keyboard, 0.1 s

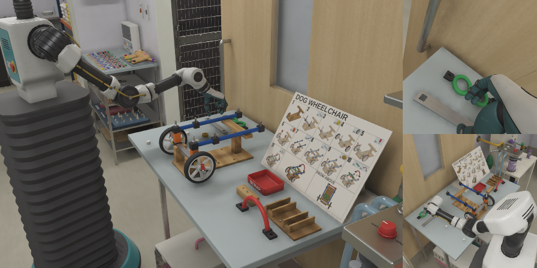R 32 662 1667, 0 100 0, 90 0 43, 43, tips 15 18 124, 24 76 125, 6 76 125, -10 40 66, -21 39 59. Base. Camera 734, -2 42 91, 100 5 0

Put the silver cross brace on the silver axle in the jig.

> f1 s1 x1
